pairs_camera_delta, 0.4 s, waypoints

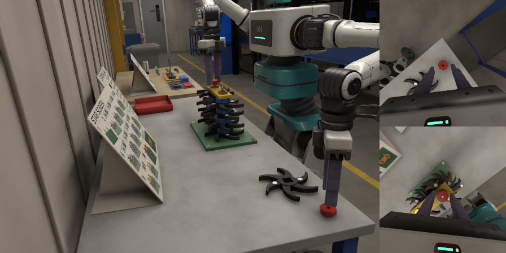R 100 -189 1227, 8 93 35, 62 -32 72, 47. L 327 154 697, 8 93 35, -32 36 -88, 54. Base. Camera 1272, -8 -93 -35

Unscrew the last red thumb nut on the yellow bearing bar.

R: position x=+0 y=+0 z=+0 rotation rx=+1.8 ry=+21.4 rz=+8.0 grip=-40 | L: position x=+0 y=+0 z=+0 | base forward=+0 left=+0 turn_left=+0.0
